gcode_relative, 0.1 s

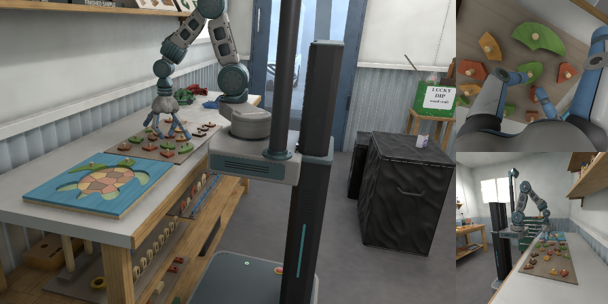R 425 -79 871, 0 0 -100, 34 94 0, 26, tips 0 -23 158, 124 0 138, 0 22 157, -124 0 138. Base. Camera -183 1101 1309, 26 -89 -36, -96 -29 3

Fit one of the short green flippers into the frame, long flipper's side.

G91 G1 X-0.8 Y-2.2 Z-3.3 A0.0 B0.0 C0.0 S25.9
